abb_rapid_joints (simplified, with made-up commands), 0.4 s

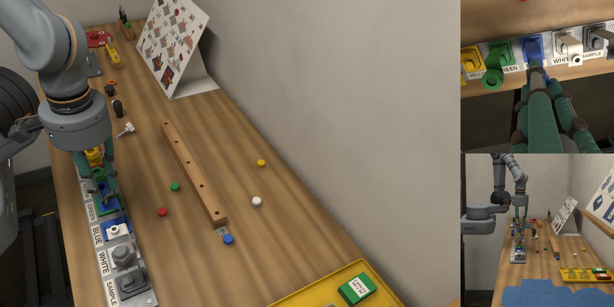R joints -33 78 -11 147 -13 50 -91, 311 -34 158, 0 0 -100, 54 -84 0, 30. Torso joints 783. Base. Camera 318 -529 672, 36 63 -69, 89 -46 4
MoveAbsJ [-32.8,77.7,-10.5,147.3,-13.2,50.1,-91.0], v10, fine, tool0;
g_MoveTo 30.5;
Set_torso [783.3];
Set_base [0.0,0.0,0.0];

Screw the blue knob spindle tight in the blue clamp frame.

MoveAbsJ [-34.8,80.2,-9.0,146.1,-13.0,49.8,-37.2], v30, fine, tool0;
g_MoveTo 25.9;
Set_base [0.0,-0.1,0.0];
